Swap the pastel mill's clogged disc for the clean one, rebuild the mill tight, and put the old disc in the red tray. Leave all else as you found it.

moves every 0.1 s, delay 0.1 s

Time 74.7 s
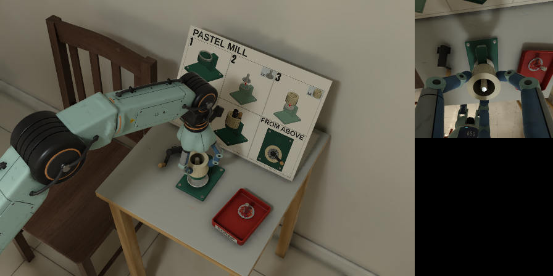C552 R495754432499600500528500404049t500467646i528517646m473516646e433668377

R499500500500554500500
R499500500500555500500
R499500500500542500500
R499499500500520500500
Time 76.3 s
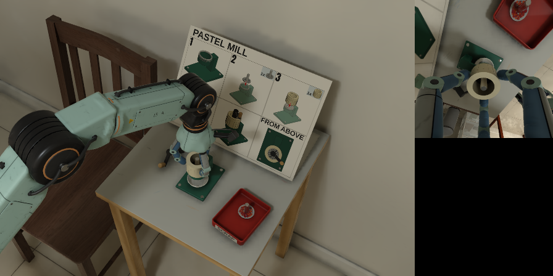C552 R495754432500600501442500419058t500461646i532518646m470518646e433667377

Rm497501500
R500500500500488500500t500501500
R500499500500467500500
R500500500500453500500
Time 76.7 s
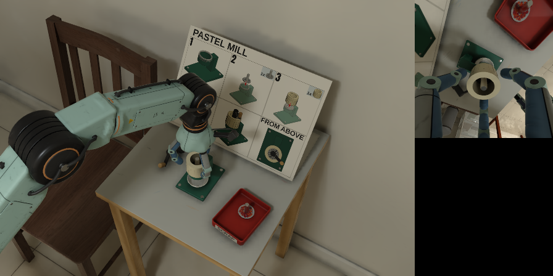C552 R495754432500600501448500415070t500457647i537521646m463521646e433667377

R500500500499449500500
R500500500499448500500
R500500501500447500500
R501500500500448500500
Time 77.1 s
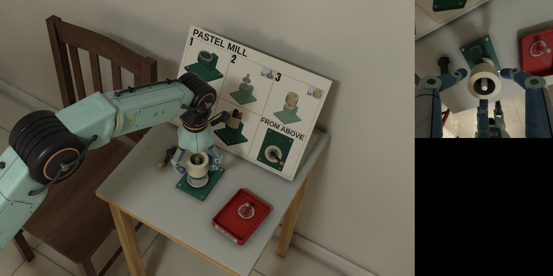C552 R495754432500600500520500402069t500457647i537521646m463521646e433668377

R500500500499447500500
R500500500499448500500
R500500500500448501500
R500500500500460501500
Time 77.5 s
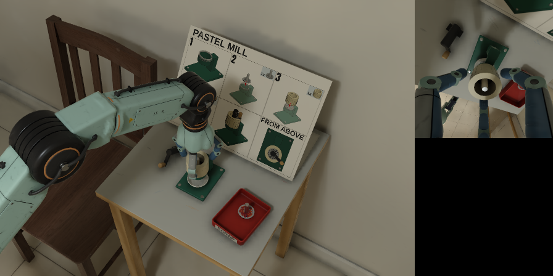C552 R495754432500600499584500446069t500457647i537521646m463521646e433668377

R500500500500482500500
hold
R500500500500500500500
hold
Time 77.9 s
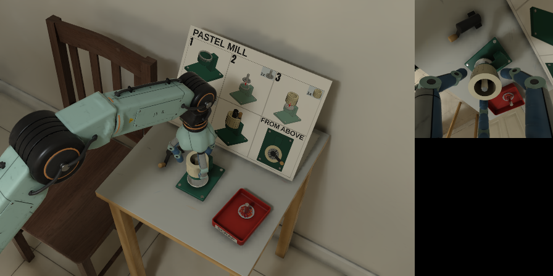C552 R495754432500600500598500479069t500457647i537521646m463521646e433668377

Rt500505500i496498500m504498500
hold
Rt500505500i496498500m504498500
Rt500505500i496498500m504498500
Rt500505500i496498500m504498500
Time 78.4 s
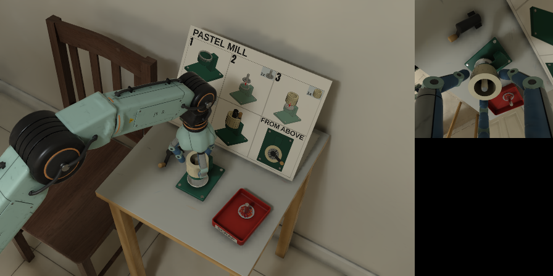C552 R495754432500600500598500479061t500462647i533519646m467519647e433668377

Rt500505500i496498500m504498500
Rt500505500i496498500m501500500
Rt500505500i501500500m499500500
Rt500501500i499499500m502499500
Rt500509497i487493496m514492496
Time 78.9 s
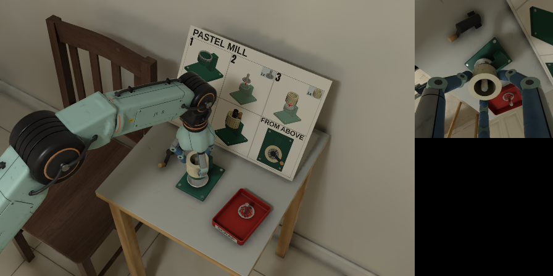C552 R495754432500600500598500479054t500468647i531518647m468518647e433668377

Rt500518493i475486490m525486490
Rt500524489i469482484m531482484
R500500500500509500500t500523490i470483485m530483485
R500499500500526500500i471483485
R500499500500538500500
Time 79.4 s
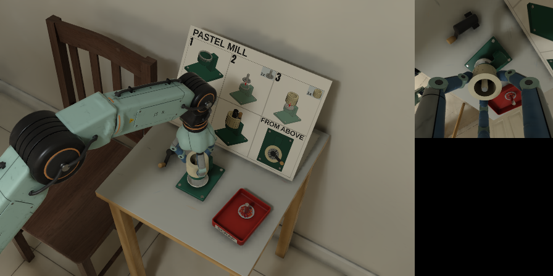C552 R495754432500600500595500469049t500470646i529517646m471517646e433668377

R500499500500542500500
R500499500500542500500
R500499500500542500500
R500499500501543499500
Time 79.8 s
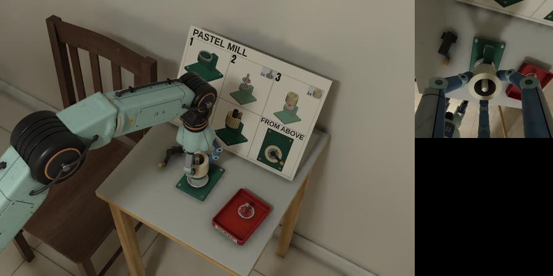C552 R495754432499600500558500419049t500470646i530516646m472517646e433668377

R500499499501543499500
R501499499500533500500i468487485m526482486
R502499499500516500500
Ri462494485m519479488
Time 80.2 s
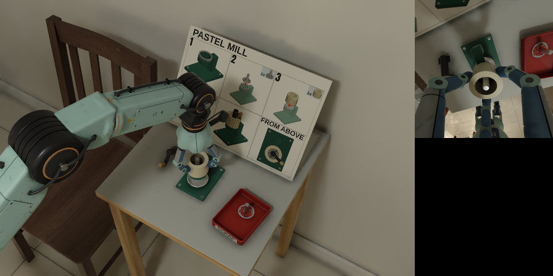C552 R494755432499600500511500401049t500470646i536511646m478520645e432667377

Ri461495485m517477488
Ri460496485
Rt500512496i478496494m510490495
R503499499500503500500t500499500i500499500m501501500
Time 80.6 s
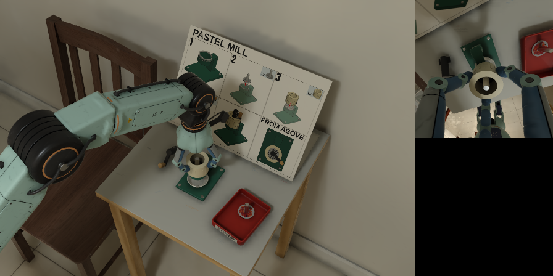C552 R494754432499600500511500401048t500470646i535511646m477518645e432667377

Rt500498500i502501500m499503500
Rt500496500i503502500m497503500
Rt500492500i506507500m492504500
Rt500491500i502507501m490502501
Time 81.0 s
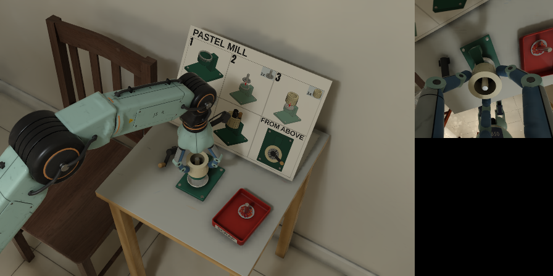C552 R495754432499600500508500400056t500465646i538512646m474522646e433667377

Rt500492500i498506501m491500501
Rt500497500i496504500m495498500
R500494500t500501500m498498500
R500482500
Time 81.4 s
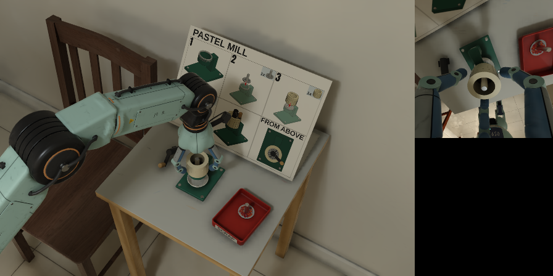C552 R495754432499600500508500400068t500457646i537519647m465522646e433667377

R498473501502497498500t500501500i499501500
R493471502505491494500
R489477503507486492500
R488487504507484490500
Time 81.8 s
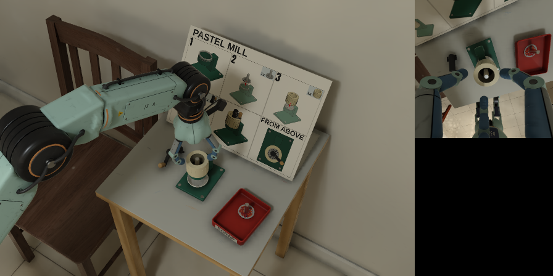C552 R493743433505600506517505402067t500459646i536520647m464521646e429661374

R488497504507484489500
R487502504508483488500
R487504504508482487500
R486507504507482486500
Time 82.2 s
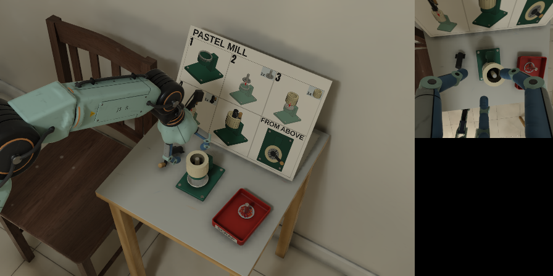C552 R488742435519596520542510410067t500459646i536521647m464521646e420650368

R485509505506481484500
R484511505506480483500
R483512505506480482500
R483514506505480480500
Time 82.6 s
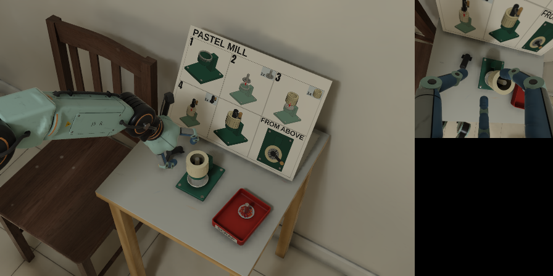C552 R482746438534587537569504427067t500459646i536521647m464521646e412643363

R484514506504481481500
R486513506503485484500
R488514504503487485500
R487518505502487482500
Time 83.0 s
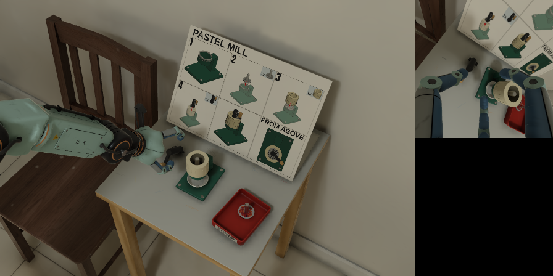C552 R476752440544574551584487447067t500459646i536521647m464521646e410642363

R484524507501485480500
R485525505500486482500
R488522504500489486500
R492515502500494491500
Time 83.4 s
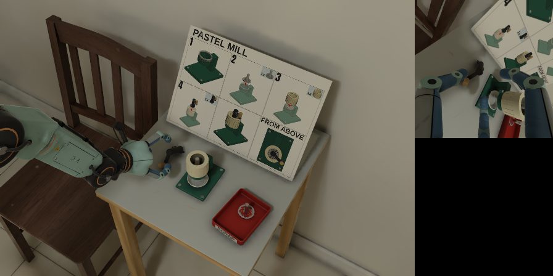C552 R470761443550561562586464465067t500459646i536520647m464521646e413647369

hold
R500501500
hold
hold
hold
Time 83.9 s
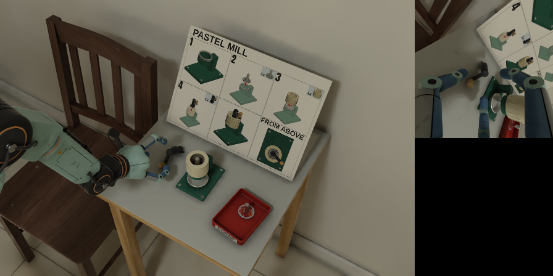C552 R469764443552558563585459468067t500459646i536521647m464521646e415650372

hold
R505505506t500508500i493496500m507496500
R510511512t500512500i490494500m510494500
R512513514t500512500i490494500m510494500
R511511512t500512500i489494500m510494500
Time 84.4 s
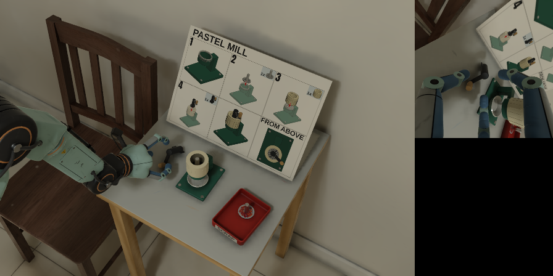C552 R471766446552558563585459468055t500465647i531518647m469518647e417652374

R509510511t500512500i489494500m510494500
R508509510t500512500i489494500m510494500
R504506506t500502499i497498499m503498499
Rt500509496i488493494m512493494
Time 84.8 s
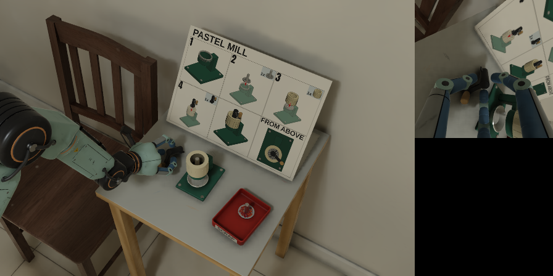C552 R475771451552558563585459468027t500480647i519511647m481511647e420658378

Rt500502499i497498499m503498499
Rt500511497i488493495m512493495
R501500500t500515493i480489488m519489489
Rt500519489i475486482m524487483
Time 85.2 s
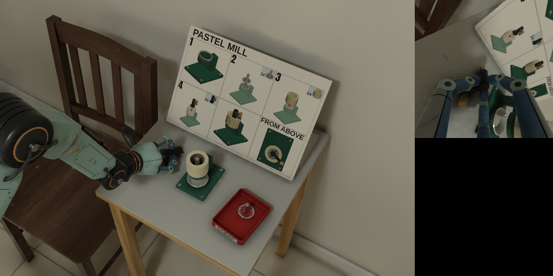C552 R475771451552558563585459468016t500484645i514507645m486508645e420658379

Rt500516491i478488485m521488486
Rt500513493i481490488m518490489
Rt500512494i483491490m517491490
Rt500511494i484492490m516492491
Rt500511495i484492491
Rt500510495i485492491m515492492
hold
Ri485493492m514493492
Rt500509495i486493492
hold
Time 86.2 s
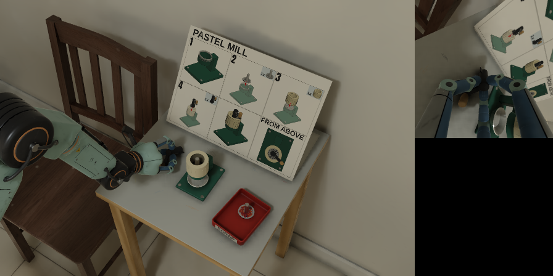C552 R476771451552558563585459468014t500486645i513507645m486507645e420658379

Rt500509496m514493493
hold
R500498500
R500487500
R501474499498499499500i487494493m513494493
R504461496493496497500t500509496
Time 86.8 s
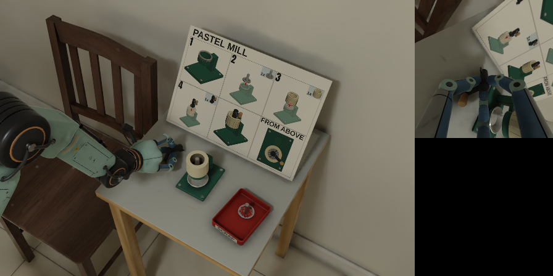C552 R476767451552558563585459468014t500485645i513507645m486507645e419656378

R507452494488492496500t500508496i488495493
R510451491484489495500
R512456490481487495500i488495494m512495494
R514464490479486496500
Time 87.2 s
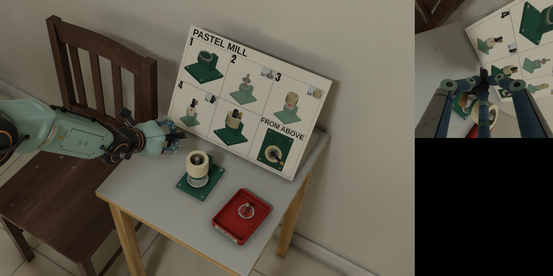C552 R479748448548566558585449488014t500486645i513507645m486508645e412645366

R513471491480486497500
R513476490480485499500
R513477489479483500500
R513479490479482501500
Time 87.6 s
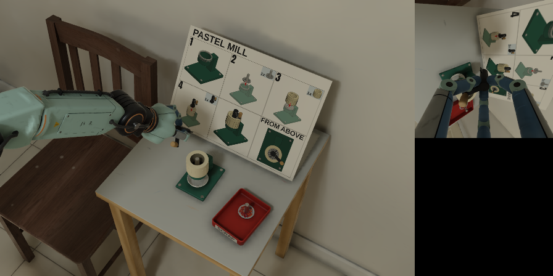C552 R484735443538581545582448525014t500486645i513507645m486508645e409640360

R513482490479482503500
R513486490480481504500
R513489491482482505500
R512493491483483506500
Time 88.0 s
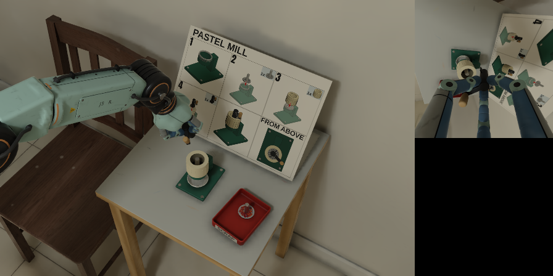C552 R489728438524593528571464560014t500486645i513507645m486508645e413643362

R510498492485484506500
R510504493486484507500
R510511493487485509500
R509514494489487508500
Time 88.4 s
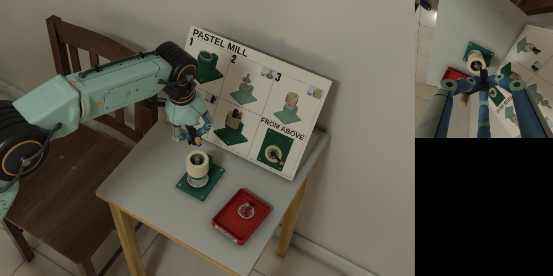C552 R493728434509599511555486582014t500486645i513507645m486508645e422652369

R506513495491490507500
R503508497495494504500
R501503499498498502500
hold
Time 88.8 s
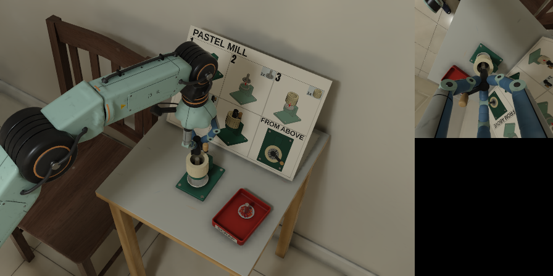C552 R495732432499600501545499590014t500486645i513507645m486508645e430663374

hold
hold
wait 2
R501508500500500499500
R501515500
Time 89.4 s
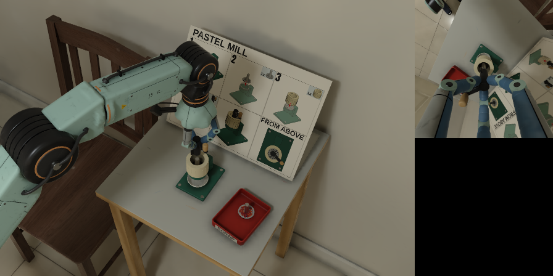C552 R495733432499600501545500589014t500486645i513507645m486508645e431664375

R500515500500500499500m513495493
R500511500
R499509499
R500508500
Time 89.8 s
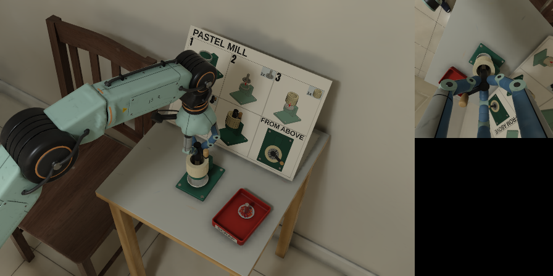C552 R495739432500600500545499589014t500486645i513507645m487508645e431664375

R500505500
hold
hold
hold
R500507500i487496493
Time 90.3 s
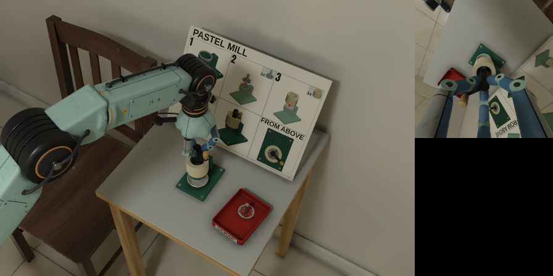C552 R495740432500600501545499589014t500486645i513507645m487508645e431664375

R500514500
R500517500
R500515500
R500509500
